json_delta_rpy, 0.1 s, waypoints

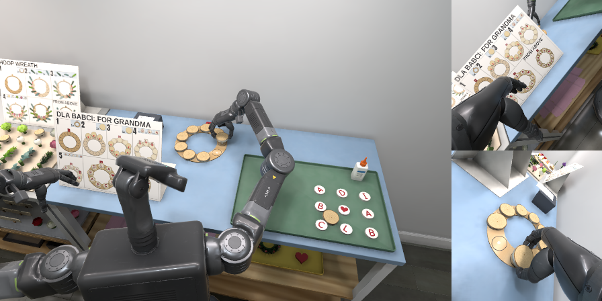R 669 -245 49, 0 0 -100, 29 96 0, 50, tips 15 14 124, 24 79 125, 6 79 125, -10 42 56, -22 41 51. L 340 309 146, 3 -3 -100, -79 61 -4, 96, tips 15 12 123, 21 -106 124, 4 -106 125, -13 -107 122, -28 -104 102. Base. Camera -246 -168 880, 70 -7 -71, -11 -99 -1

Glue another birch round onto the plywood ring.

{"right": {"position": {"x": 0.0, "y": -0.9, "z": -7.6}, "rotation": {"roll": 0.0, "pitch": -0.2, "yaw": 0.0}, "grip": 0.37, "thumb": {"thumb_x": 1.1, "thumb_y": 11.5, "thumb_z": -0.9}, "index": {"index_x": -0.7, "index_y": -6.4, "index_z": -0.6}, "middle": {"middle_x": 0.0, "middle_y": -6.5, "middle_z": -1.7}, "ring": {"ring_x": 0.4, "ring_y": -1.2, "ring_z": 1.0}, "little": {"little_x": 1.2, "little_y": -1.8, "little_z": 1.4}}, "left": {"position": {"x": 0.4, "y": 0.4, "z": -0.3}, "rotation": {"roll": -0.2, "pitch": -0.2, "yaw": 0.1}}, "base": {"forward": 0.9, "left": -0.6, "turn_left": 0.0}}
